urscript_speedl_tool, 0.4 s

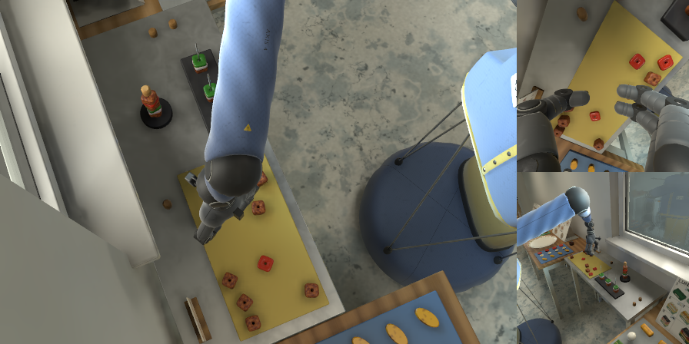R -68 1226 259, 0 100 1, 63 0 78, 40, tips 0 -32 158, 15 30 160, -15 30 160. Base. Camera 1342, 0 96 28, 100 0 0

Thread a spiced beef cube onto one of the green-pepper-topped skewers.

speedl(in_tool([-0.144, -0.164, 0.092, -0.01, 0.00, -0.50]), a=5)
rq_move(189)
set_thumb([0.000, 0.000, 0.000])
set_index([0.000, 0.000, 0.000])
set_middle([0.000, 0.000, 0.000])
set_base([0.000, 0.000, 0.000])
